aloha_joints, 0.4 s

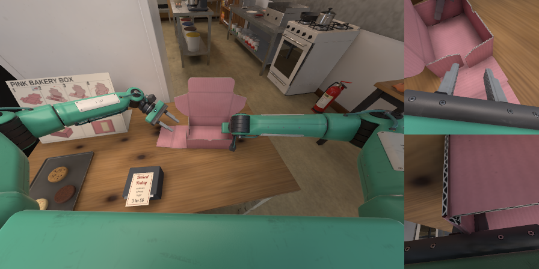R joints 79 39 -100 115 -142 74 -92, 594 -136 32, 58 0 -82, 0 100 0, 9. L joints 79 49 -95 91 -42 61 -105, 571 149 90, -23 -77 -59, -84 46 -28, 43. Torso joints 590. Base. Camera 126 2 575, 63 1 -78, 2 -100 0
[1.387, 0.861, -1.660, 1.591, -0.729, 1.065, -1.831, 0.40, 1.373, 0.681, -1.753, 2.016, -2.476, 1.293, -1.612, 0.08, 0.590, 0.000, 0.000, 0.000]

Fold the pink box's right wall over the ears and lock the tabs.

[1.552, 0.842, -1.763, 1.647, -1.159, 1.259, -2.032, 0.19, 1.345, 0.669, -1.775, 1.986, -2.511, 1.271, -1.603, 0.22, 0.588, 0.000, 0.000, 0.001]
